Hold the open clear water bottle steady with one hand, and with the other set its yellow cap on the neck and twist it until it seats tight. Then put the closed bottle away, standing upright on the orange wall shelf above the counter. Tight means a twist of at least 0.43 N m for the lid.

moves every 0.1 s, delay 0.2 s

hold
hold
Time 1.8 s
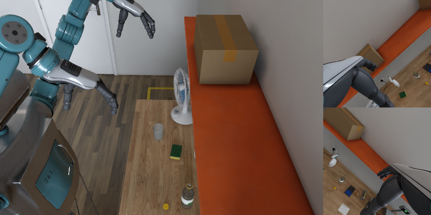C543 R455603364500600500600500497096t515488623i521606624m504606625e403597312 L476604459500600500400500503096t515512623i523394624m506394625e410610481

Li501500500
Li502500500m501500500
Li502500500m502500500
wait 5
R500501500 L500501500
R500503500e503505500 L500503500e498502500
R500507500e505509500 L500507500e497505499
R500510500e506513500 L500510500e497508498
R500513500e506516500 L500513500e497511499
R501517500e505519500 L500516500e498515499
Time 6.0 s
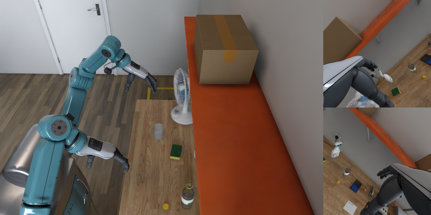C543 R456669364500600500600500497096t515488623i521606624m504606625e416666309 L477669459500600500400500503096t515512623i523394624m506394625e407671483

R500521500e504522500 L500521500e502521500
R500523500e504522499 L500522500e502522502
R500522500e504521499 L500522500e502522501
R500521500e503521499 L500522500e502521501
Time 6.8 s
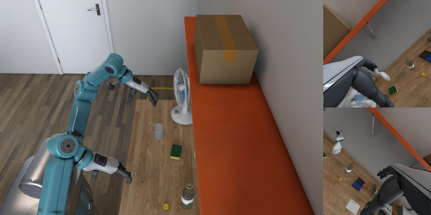C543 R456688364500600500600500497096t515488623i521606624m504606625e419684309 L477688459500600500400500503096t515512623i523394624m506394625e408690484

R500520500e502519499 L500520500e501521502
R499519500e502519499 L500520500e500520501
R499517500e501518500 L499517500e500519500
R499514500e500517502 L499513500e502518498
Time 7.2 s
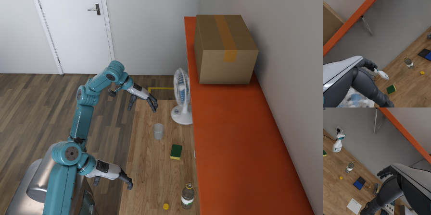C543 R456697364500600500600500497096t515488623i521606624m504606625e420692308 L477697459499600500400499503096t515512623i523394624m506394625e408699485

R499511500e500513502 L499510500e501514498
R499507500e500509501 L499507500500500499500e499508499
R499503500500500499500
L499501500
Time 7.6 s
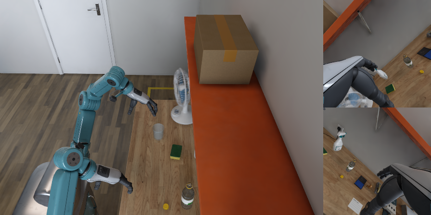C543 R456703364499600500600501497096t515488623i521606624m504606625e420699308 L476703459499600500400499503096t515512623i523394624m506394625e409706484

R500501500 L500501500
hold
hold
hold
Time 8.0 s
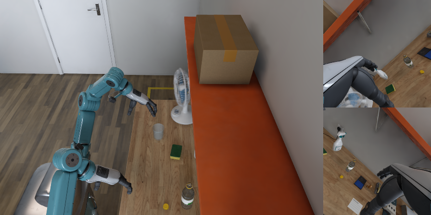C543 R455703364501600500600499497096t515488623i521606624m504606625e420700308 L476703459500600500400500503096t515512623i523394624m506394625e408707485

hold
L499501503
L498501507499499500500
L495502511498497500500e492502505
L493502515498496499500e488503508
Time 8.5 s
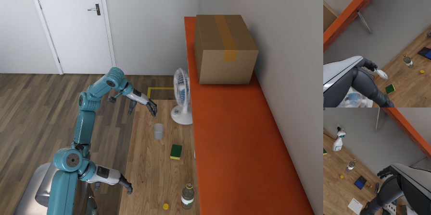C543 R456703364500600500600500497096t515488623i521606624m504606625e420700308 L476703459500600500400500503096t515512623i523394624m506394625e408707485

L492504519497495499500e486505511
L490506523496495499500e484508514
L489508527495494499500e482511516
L487511529494494499500e480513518
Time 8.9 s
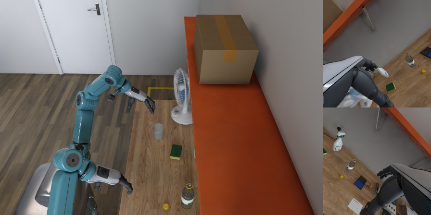C543 R455703364500600500600500497096t515488623i521606624m504606625e420700308 L473704465501600497400501498096t515512623i523394624m506394625e404709488

L486515530493494499500e479517519
L486519531492495500500e479520520
L487523530491495500500e480523521
L488528527489496501500e481527522
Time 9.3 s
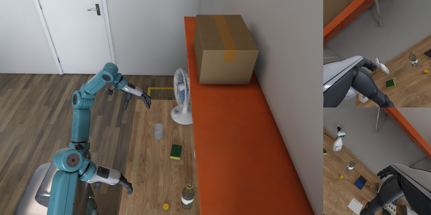C543 R456703364500600500600500497096t515488623i521606624m504606625e420700308 L468709477504599488401502489096t515512623i523394624m506394625e395715496

L490533522488498501500e484532522
L493537517487500502500e487535521
L496540510486502502500e492537520
L500541500486504503500e497540519
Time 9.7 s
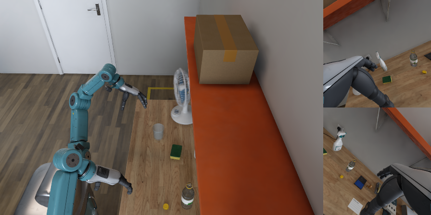C543 R455703364500600500600500497096t515488623i521606624m504606625e420700308 L463720487504596472401500483096t515512623i523394624m506394625e387726505

L503542490486507503500e503541517
L506542480486509503500e509541514
L509542471486511504500e515540511
R500500500 L513540463486511506500e525540509
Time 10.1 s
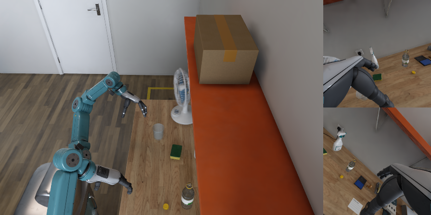C543 R455703364500600500600500497096t515488623i521606624m504606625e420700308 L462738487499588453401494490096t515512623i523394624m506394625e386743513

L517538458488510508500e534536506
L521537454490508510500e541531500
Re500501500 L526538453493505513500e546527496
L530538452496501515500e550521491
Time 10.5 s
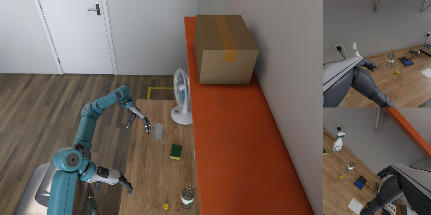C543 R455703364500600500600500497096t515488623i521606624m504606625e420700308 L467754472484577438401486507096t515512623i523394624m506394625e396760517

L531537449500498516500e551512486
L529539447504497516500e552508481
L527537446508496514500e551502477
L523536447511495511500e548497474
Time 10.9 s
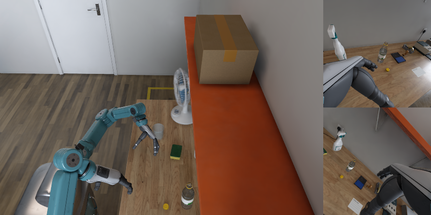C543 R455703364500600500600500497096t515488623i521606624m504606625e420700308 L478770451466567434407465512096t515512623i523394624m506394625e417769514

L518534448514495508500e543491472
L514532451516495505500e540485469
L512529455517494502500e536482468
L510528462518494499500e531481468
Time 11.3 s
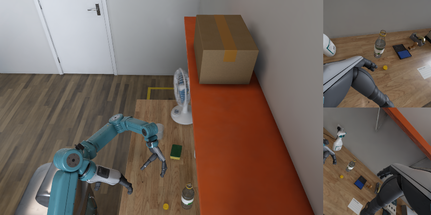C543 R456703364500600500600500497096t515488623i521606624m504606625e420700308 L488785429458570442414448500096t515512623i523394624m506394625e437768503

L509526468518494497500e527479467
L508522474518494494500e522475467
L508519479517494492500e518476468
L510516485516495490500e514476469
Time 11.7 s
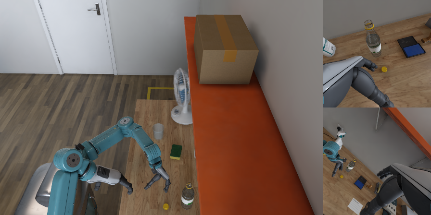C543 R456703364500600500600500497096t515488623i521606624m504606625e420700308 L492797412461583459415451480096t515512623i523394624m506394625e451760489

L511514490515495490500e511477470
L511510494514495489500e508480474
L510507496512496489500e505482477
L510505498511497489500e503483480
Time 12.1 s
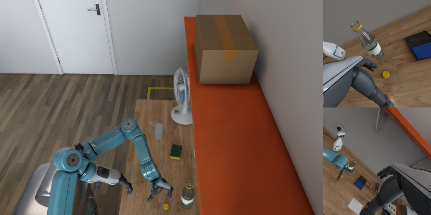C543 R456703364500600500600500497096t515488623i521606624m504606625e420700308 L497805406475594478413468463096t515512623i523394624m506394625e458750475

L509502500509497490500e502485481
L508501501507498492500e501487483
L507501501506498493500e500489487
L506500501505499494500e500492490
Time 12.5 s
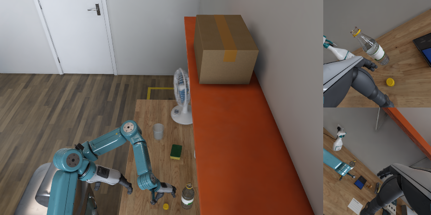C543 R456703364500600500600500497096t515488623i521606624m504606625e420700308 L502807406491599493411489455096t515512623i523394624m506394625e460743466

L503499501e500496494
L501499501501500498500e500498497
hold
hold
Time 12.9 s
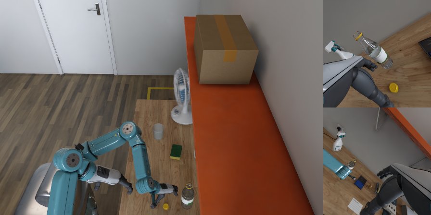C543 R456703364500600500600500497096t515488623i521606624m504606625e420700308 L505807406499600500412499453096t515512623i523394624m506394625e460739462

hold
hold
L500503500t500496501i500508501m500505500
L501506500t500490501i500514501m500511500
L501509500t500488501i501514500m500512500
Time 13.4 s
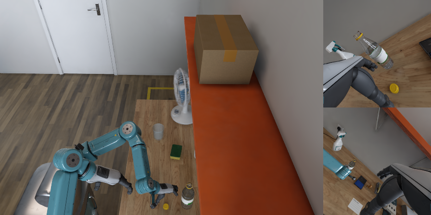C543 R456703364500600500600500497096t515488623i521606624m504606625e420700308 L505807407500600500412500453096t515512623i523394624m506394625e460739462

L501511499t500487500i501511500m500512500
L500513499t500488500i500512500m500512500
L500515499t500488500i500506500m500512500
L501515500t500495500i500505500m500505500
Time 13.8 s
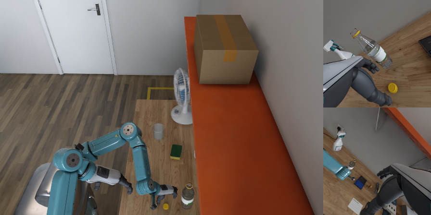C543 R456703364500600500600500497096t515488623i521606624m504606625e420700308 L505811406500600500412500453075t515499624i524411625m506407625e460741461

L501514500t500496500m500505500
L501514500t500499500m500501500
L501513500t500495500i500503500m500503500
L500511500t499500500i500501500m500501500e502503496
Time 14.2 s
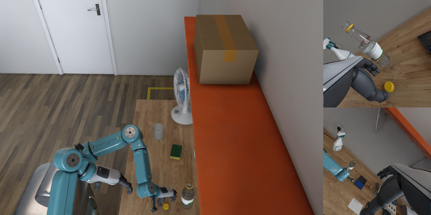C543 R456703364500600500600500497096t515488623i521606624m504606625e420700308 L505817406500600500412500453056t515489624i524419625m506417625e462744460

L500509500t500496500i500502500m500503500
L501506499t500501500i500499500m501500500
L501505499t501500500
Lt500501500m500499500
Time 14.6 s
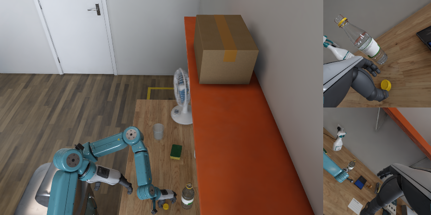C543 R456703364500600500600500497096t515488623i521606624m504606625e420700308 L505822406500600500412500453051t515487624i524421625m506420625e463746459

hold
hold
L500505500
L500510499
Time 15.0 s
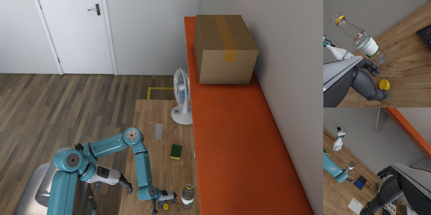C543 R455703364500600500600500497096t515488623i521606624m504606625e420700308 L506823406500600500412500453052t515487624i524420625m506420625e463747459

L500512499
L501510500
L501507501
L500506500
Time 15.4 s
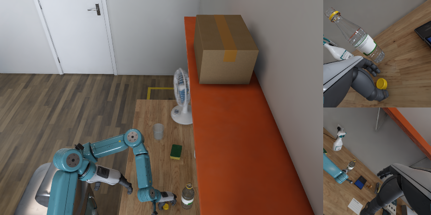C543 R456703364500600500600500497096t515488623i521606624m504606625e420700308 L506827406500600500412500453052t515487624i524420625m506420625e464749458

L499507500
L499508501
hold
Lm501499500
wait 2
